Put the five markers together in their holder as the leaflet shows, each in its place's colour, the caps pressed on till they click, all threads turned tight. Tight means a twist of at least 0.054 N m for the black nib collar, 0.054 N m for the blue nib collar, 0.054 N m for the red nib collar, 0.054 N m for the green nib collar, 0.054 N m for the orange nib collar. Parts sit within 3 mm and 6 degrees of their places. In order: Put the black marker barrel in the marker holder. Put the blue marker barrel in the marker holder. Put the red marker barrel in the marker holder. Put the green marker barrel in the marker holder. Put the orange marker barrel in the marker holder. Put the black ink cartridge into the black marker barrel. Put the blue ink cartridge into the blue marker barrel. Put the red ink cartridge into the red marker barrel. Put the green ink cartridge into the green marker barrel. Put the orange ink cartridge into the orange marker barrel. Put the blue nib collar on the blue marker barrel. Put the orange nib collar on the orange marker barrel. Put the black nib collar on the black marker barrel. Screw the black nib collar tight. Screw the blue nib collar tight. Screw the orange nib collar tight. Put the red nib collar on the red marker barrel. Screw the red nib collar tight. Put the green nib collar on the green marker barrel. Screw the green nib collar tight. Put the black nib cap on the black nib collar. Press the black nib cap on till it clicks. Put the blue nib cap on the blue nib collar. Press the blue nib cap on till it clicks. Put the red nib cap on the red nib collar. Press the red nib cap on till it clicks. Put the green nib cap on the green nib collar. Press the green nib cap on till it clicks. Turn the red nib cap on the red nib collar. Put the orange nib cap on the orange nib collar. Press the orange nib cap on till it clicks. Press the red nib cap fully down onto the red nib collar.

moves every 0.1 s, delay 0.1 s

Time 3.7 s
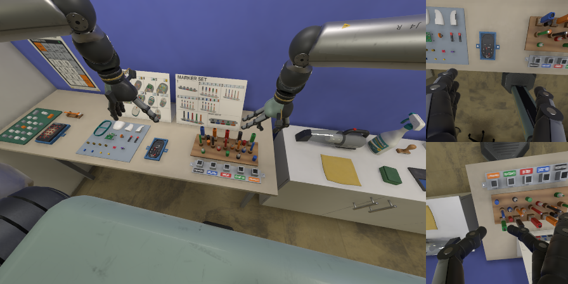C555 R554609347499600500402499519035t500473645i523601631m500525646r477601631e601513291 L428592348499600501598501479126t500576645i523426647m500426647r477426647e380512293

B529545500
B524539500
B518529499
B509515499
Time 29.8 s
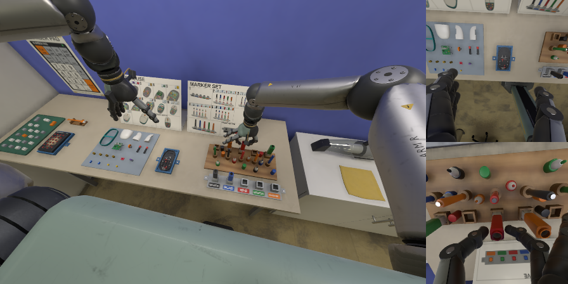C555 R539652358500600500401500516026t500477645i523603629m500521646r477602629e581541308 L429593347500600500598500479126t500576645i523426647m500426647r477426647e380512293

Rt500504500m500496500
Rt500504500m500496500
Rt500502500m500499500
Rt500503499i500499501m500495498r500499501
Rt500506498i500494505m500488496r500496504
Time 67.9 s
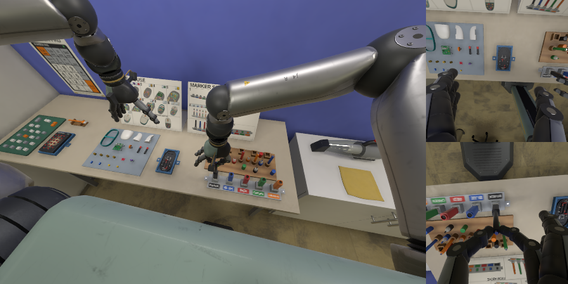C555 R502630318497600500401497515007t500486645i523578645m500510647r477586642e572527308 L429595347500600500598500479126t500576645i523426647m500426647r477426647e380513294

hold
hold
R501508499
R500517499
R500524499
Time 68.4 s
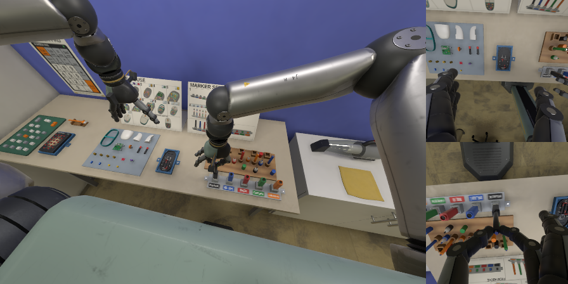C555 R502631318497600500401497516007t500486645i523578645m500510647r477586642e571529308 L429595347500600500598500479126t500576645i523426647m500426647r477426647e380513294

R501528499500500501500
R501526499e496515503
R502522498
R501515498
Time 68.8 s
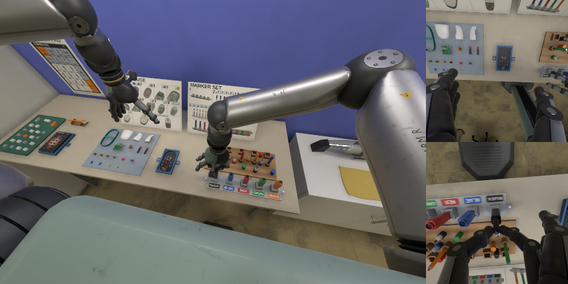C555 R502642318496600500401496516007t500486645i523578645m500510647r477586642e570536310 L429594347500600500598500479126t500576645i523426647m500426647r477426647e380513293

R500510498t500506498m500490496r500502499
Rt500502499m500496499r500501500
R501501499t500499500m500501500
R501499499500500500500
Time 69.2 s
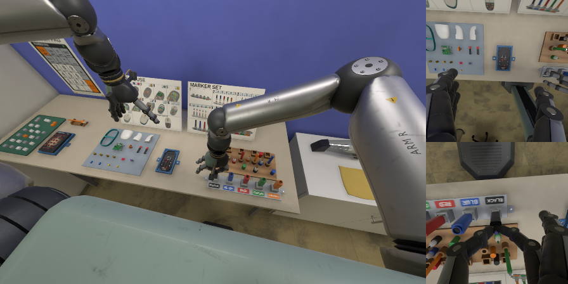C555 R502647318496600500401496515007t500486645i523578645m500511647r477587641e569539310 L429594347500600500598500479126t500576645i523426647m500426647r477426647e380513293

Rt500499500
Rt500499500m500501500
Rt500497500i500502499m500503500r500502499
Rt500493500i500509495m500509499r500507495
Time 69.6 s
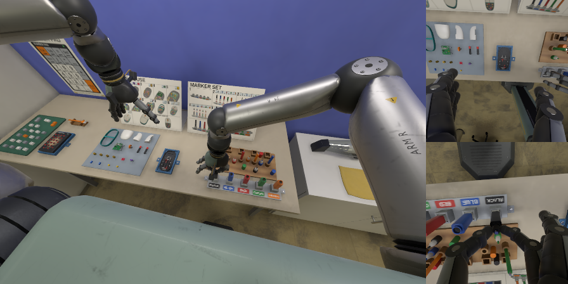C555 R502647318496600500401496515011t500484645i523578645m500513647r477586642e569539310 L429594347500600500598500479126t500576645i523426647m500426647r477426647e380513293

Ri500514492m500508499r500506496
Rt500496500i500516490m500505500r500510492
Rt500499500i500515490r500511491
Ri500510492r500508494
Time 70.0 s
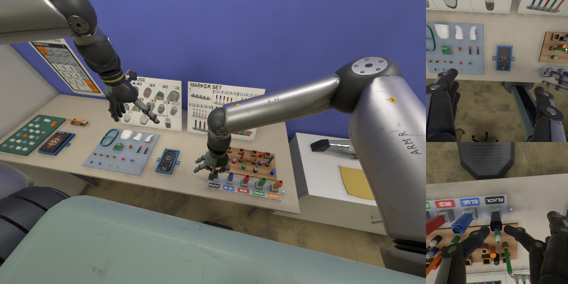C555 R502647318496600500401496515024t500478645i523590638m500520646r477592638e569539310 L429594347500600500598500479126t500576645i523426647m500426647r477426647e380513293

Ri500507494r500507495
hold
hold
R501492499500500498500r500501499
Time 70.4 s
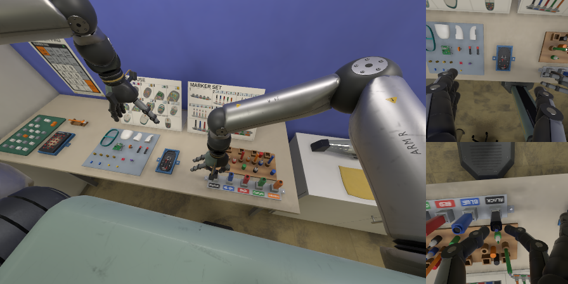C555 R502647318496600500401496515025t500478645i523601630m500520647r477602630e569539310 L429594347500600500598500479126t500576645i523426647m500426647r477426647e380513293

R502483499500500496500r500502498
R507474501
R517472503
R534482508
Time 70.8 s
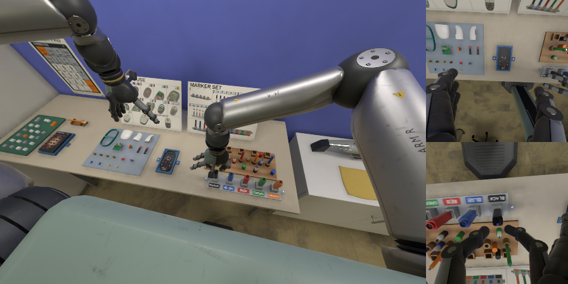C555 R504639318500600500401500515025t500478645i523602629m500520647r477601631e572532309 L429594347500600500598500479126t500576645i523426647m500426647r477426647e380513293

R549494512e539491490
R555501514e542494488 L502499499
R555502514e539498487
R553502513e538498485
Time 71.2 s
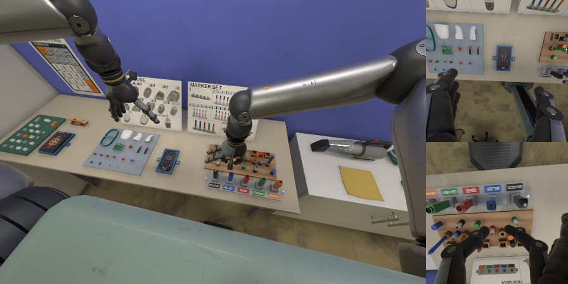C555 R524637324500600500401500515025t500478645i523602629m500520647r477601631e589530304 L429594347500600500598500479126t500576645i523426647m500426647r477426647e379513293

R554502514
R554502514
R555503514
R556503514e527500483
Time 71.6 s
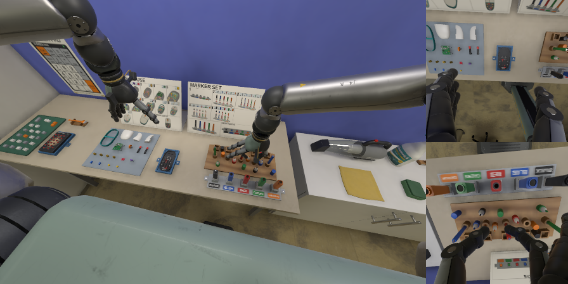C555 R547638331500600500401500515025t500478645i523602629m500520647r477601631e605530296 L429594347500600500598500479126t500576645i523426647m500426647r477426647e379513293

R553503513e521499485
R546504512
R534507508
R521509505
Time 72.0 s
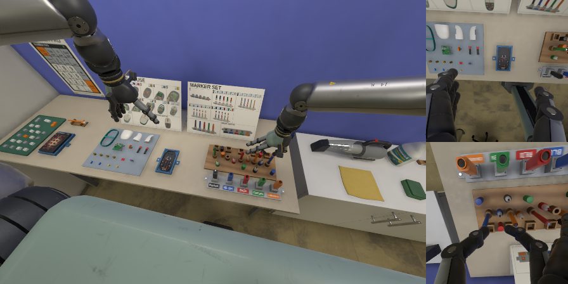C555 R566640337500600500401500515025t500478645i523602629m500520647r477601631e611530291 L429594347500600500598500479126t500576645i523426647m500426647r477426647e379513293

R510508501
R504505500
R501501499
hold
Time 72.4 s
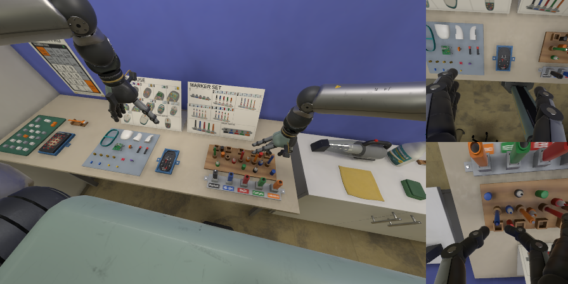C555 R572644339500600500401500515025t500478645i523602629m500520647r477601631e613532290 L429594347500600500598500479126t500576645i523426647m500426647r477426647e379513293

hold
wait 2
R500499499
R499499499
hold
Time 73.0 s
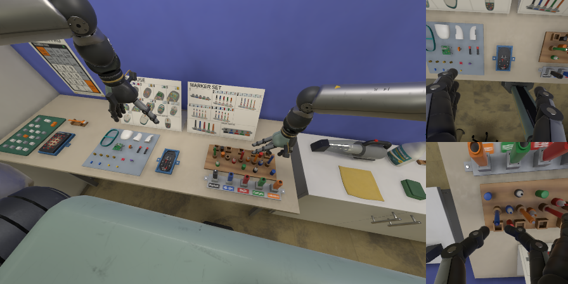C555 R572643339500600500401500515025t500478645i523602629m500520647r477601631e613532290 L429594347500600500598500479126t500576645i523426647m500426647r477426647e379513293

hold
hold
R501504499
R501509499
R500513499
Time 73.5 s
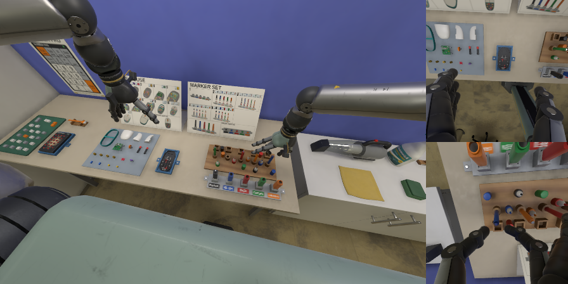C555 R572644339500600500401500515025t500478645i523602629m500520647r477601631e613532290 L429594347500600500598500479126t500576645i523426647m500426647r477426647e379513293

R500515499
R501512499
R501508499
R500503499
